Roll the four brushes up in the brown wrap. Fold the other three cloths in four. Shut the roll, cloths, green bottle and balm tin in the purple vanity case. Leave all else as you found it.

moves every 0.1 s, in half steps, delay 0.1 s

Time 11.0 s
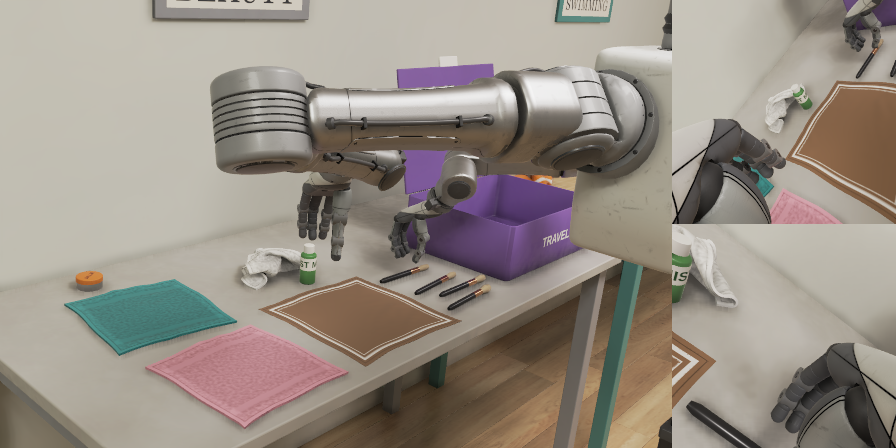C519 R551661669500600500429501571021t516534632i524570634m506571635r489574631e655591648 L504615553501600495529495405104t509510633i525388635m507387635r489387631e481545449

R501502498t499493502i501504502m500503501 L508502501e497504510
Ri500502501 Le499500504
hold
Rt500499500
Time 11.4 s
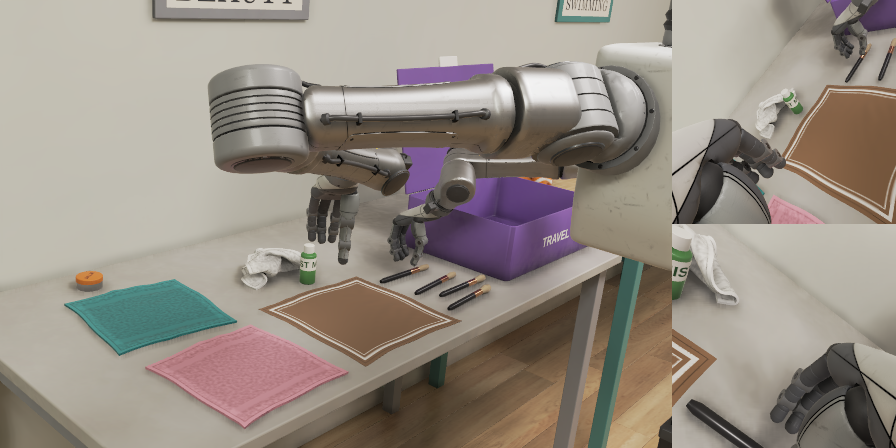C519 R551662669500600500429500571029t515528634i525574636m506573635r489574631e654590648 L506616554502600495527495404104t509510633i525388635m507387635r489387631e481545450

hold
hold
R500498500 L501498498
hold
hold
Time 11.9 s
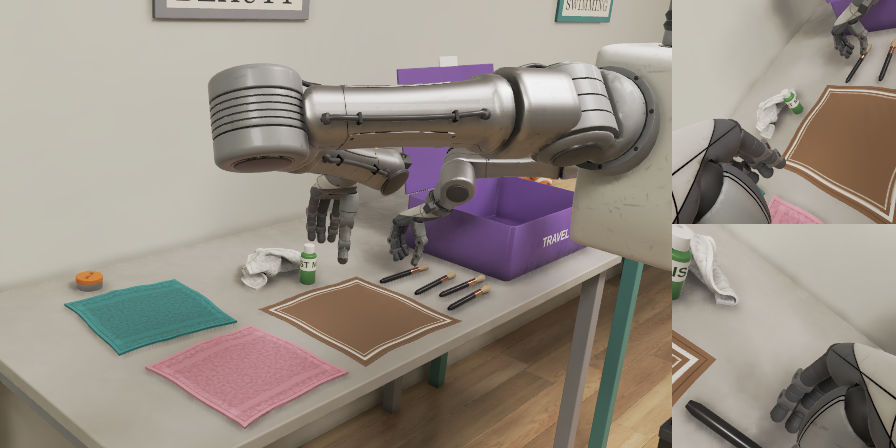C519 R551662669500600500429500571030t515528634i525574636m506574636r489574631e654590648 L506616554502600495527495404104t509510633i525388635m507387635r489387631e481545450

R503498499
hold
R503500499
R503508499
R503516499i500499500
R503522499
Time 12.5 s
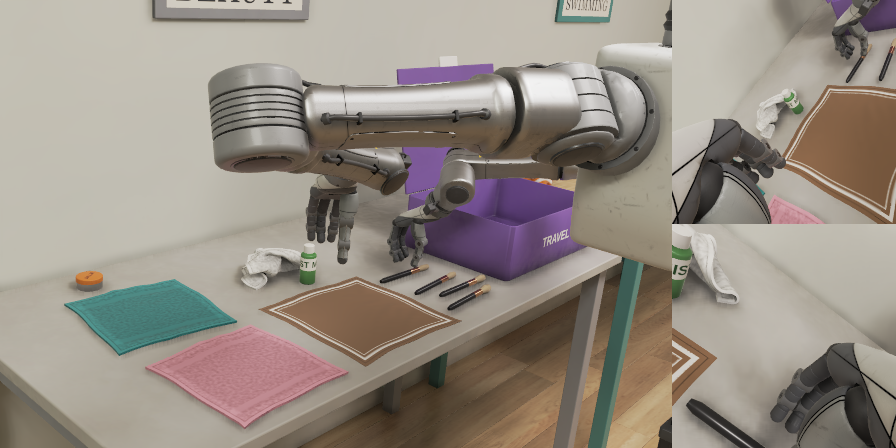C519 R551665669500600500429500571030t515528634i525574636m506574636r489574631e654591647 L506616554502600495527495404104t509510633i525388635m507387635r489387631e481545450

R503524499t500501500m500499500r500499500
R504526499
R503522499
R503518499
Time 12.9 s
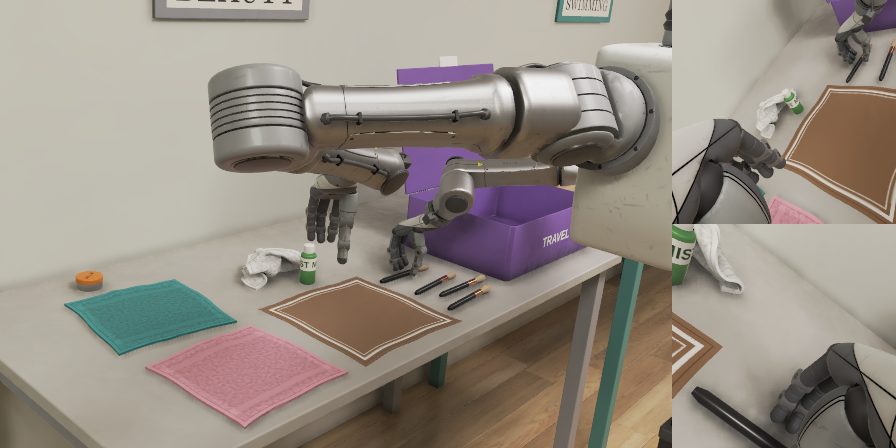C519 R551670669500600500429500571028t515529634i525573636m506573635r489573631e653593646 L506616554502600495527495404104t509510633i525388635m507387635r489387631e481545450

R503510499
hold
L502500501
hold
hold
